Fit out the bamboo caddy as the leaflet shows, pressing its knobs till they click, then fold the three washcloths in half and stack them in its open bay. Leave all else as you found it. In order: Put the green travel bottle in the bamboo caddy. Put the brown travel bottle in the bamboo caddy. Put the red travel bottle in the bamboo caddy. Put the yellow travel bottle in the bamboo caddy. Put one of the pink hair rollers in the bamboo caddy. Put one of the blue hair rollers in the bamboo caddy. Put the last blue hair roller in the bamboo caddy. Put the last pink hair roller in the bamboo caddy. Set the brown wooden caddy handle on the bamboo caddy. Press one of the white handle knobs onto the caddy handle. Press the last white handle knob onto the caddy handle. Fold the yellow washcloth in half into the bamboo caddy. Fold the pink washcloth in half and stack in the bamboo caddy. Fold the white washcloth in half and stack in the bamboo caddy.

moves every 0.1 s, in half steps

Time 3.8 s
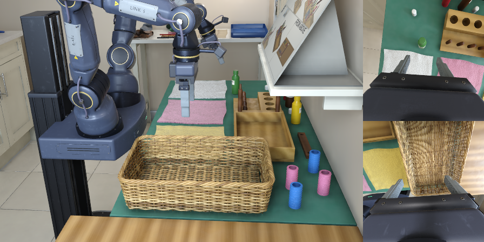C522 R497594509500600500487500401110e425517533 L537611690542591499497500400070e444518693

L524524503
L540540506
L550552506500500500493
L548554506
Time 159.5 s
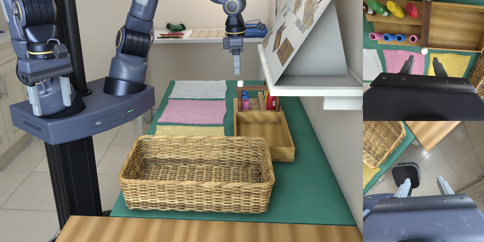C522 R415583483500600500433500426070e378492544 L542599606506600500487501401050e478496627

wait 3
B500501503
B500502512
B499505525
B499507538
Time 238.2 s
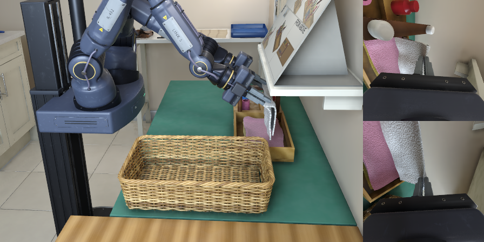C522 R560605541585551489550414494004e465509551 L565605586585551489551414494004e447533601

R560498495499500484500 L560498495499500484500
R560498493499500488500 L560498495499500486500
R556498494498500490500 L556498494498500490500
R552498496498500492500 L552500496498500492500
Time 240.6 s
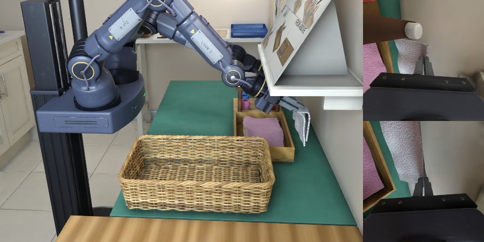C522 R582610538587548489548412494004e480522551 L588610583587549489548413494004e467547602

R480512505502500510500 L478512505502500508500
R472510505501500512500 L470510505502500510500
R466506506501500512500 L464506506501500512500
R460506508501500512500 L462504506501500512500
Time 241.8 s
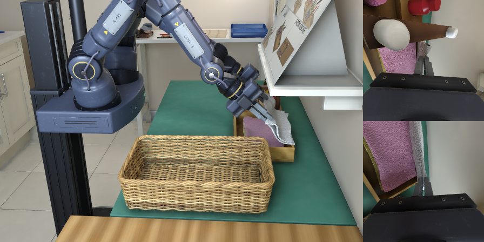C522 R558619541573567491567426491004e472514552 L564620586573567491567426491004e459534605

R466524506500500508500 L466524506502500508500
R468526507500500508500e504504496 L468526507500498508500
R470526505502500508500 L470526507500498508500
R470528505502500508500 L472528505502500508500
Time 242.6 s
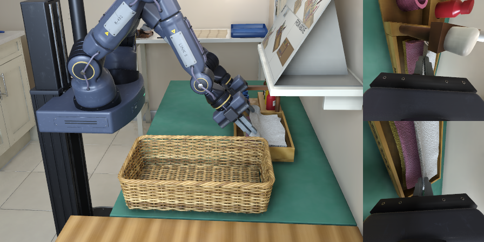C522 R547631543567574492573433491004e474517551 L553631587567574492573433491004e457534604

R484522503500500504500 L484524505500500504500
R486522503500500504500 L486520503500500504500
R488520503 L490520504
R492516504500500502500 L492516504500500502500
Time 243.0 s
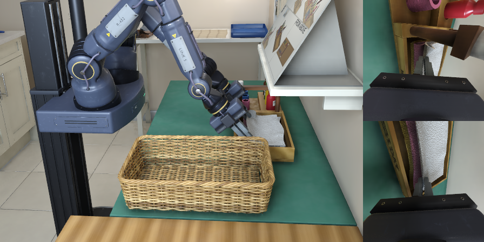C522 R545636543565575492575434491004e477519551 L550636588566575492575434491004e458536603

R494510504 L494510502
R496504502 L496504502500500502500
L496502502
R498500502
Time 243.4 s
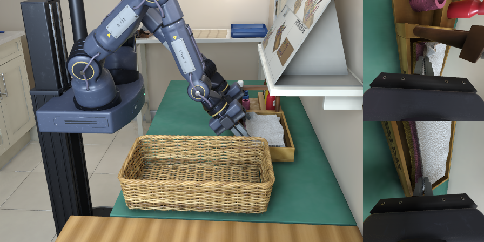C522 R544637543565575492575434491004e477520550 L550638588565576492575434491004e458537603

hold
R498498502
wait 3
R498496502500500500514 L498496502500500500514
R498494502
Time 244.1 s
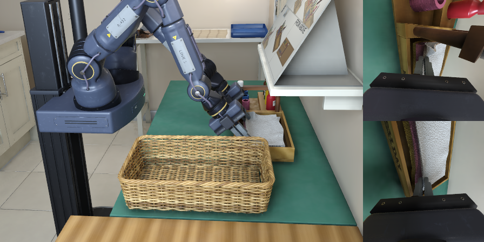C522 R544637543565575492575434491004e477520550 L550637588565575492575434491004e458537603

L498496502
R498496502500500502518 L498496502500500500513
R494492504 L494492504
R488486503 L488486503
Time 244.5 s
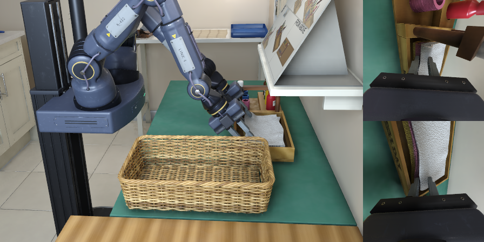C522 R544636543565576492575435491022e477519551 L549636588565575492575434491022e457536603

R482478505 L482476503
R478470505500500500506 L476472505500500500506
R472466505 L472466505
R470462505500500500520 L470464505500500500520
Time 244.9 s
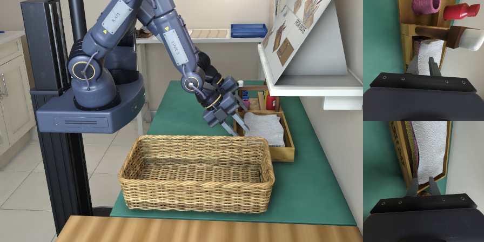C522 R539630544565576492575435491035e472514551 L544630588565575492575434491035e452531604

R468460505 L468460507
R468462507 L468462507
R472468505 L472468505
R478476503 L478476505e481480511
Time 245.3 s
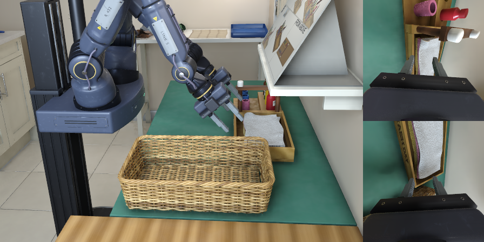C522 R533623544565576492575435491048e463507552 L538623589565575492575434491048e445525606

R486484503 L488484503
R492490504 L494490502
L496494502
hold
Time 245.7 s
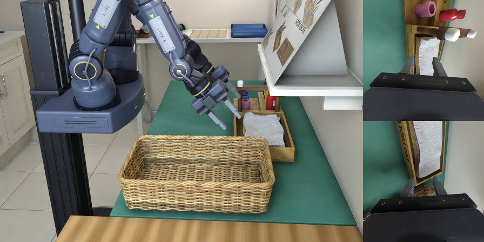C522 R531621545565576492575435491048e461505552 L537621589565575492575434490048e443523607

hold
hold
R490490504500500504507 L490492506500500504507
R478482505500500508520 L478484507502500510520
R464472506501500514500 L464472510501500516500
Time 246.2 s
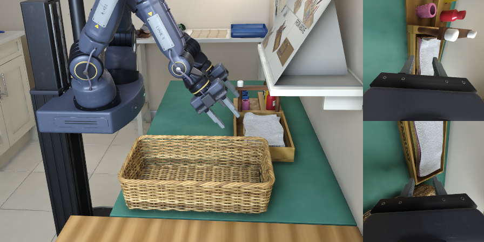C522 R529620545562578492577437491048e458504553 L535620590562578492577437490048e443520610

R456466506503502518533 L455468514503500520533
R450464508503502522500 L451464518503500522500
R448466510503500524528 L449466520503498524521
R442468509503500526500 L445468530503498528500
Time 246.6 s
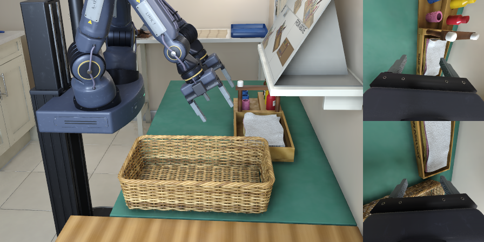C522 R519613546549587494586450489093e446497556 L525613593549587494586450490094e442510620

R438472507503500528511 L442472537503500530511
R434472507503500532500e455484514 L438472543503500530500
R436472507503500532506 L438474543505500530505
R450478506503500524500 L452480534503500524500
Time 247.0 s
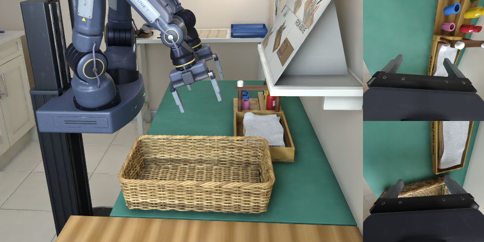C522 R506607548530595496595470488110e436494558 L512607601530595497595470488110e442501633

R464486502501500516500 L469484523501500518500
R480492503500500510500 L481492513502500510500
R490494504500500506500 L490496508
L494498504500500502500
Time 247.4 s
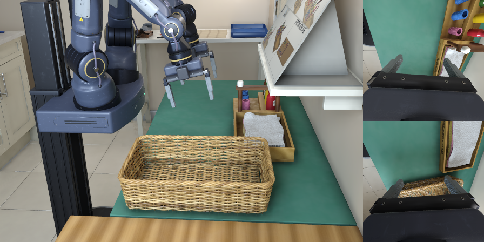C522 R501605548521598497597479488110e433493558 L508605605521598498597479488110e443499637

hold
L498498502
hold
hold
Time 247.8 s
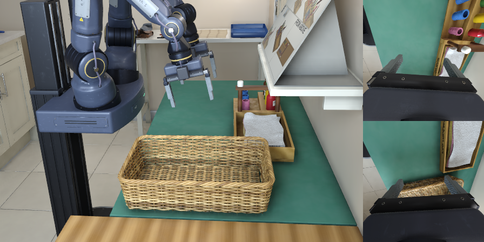C522 R501605548521598497597479487110e433493558 L508605605520598497597479488110e443499638

hold
hold
hold
hold
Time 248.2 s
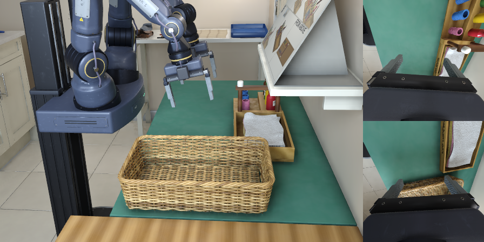C522 R501605548521598497597479487110e433493558 L508605605520598497597479488110e443499638

done
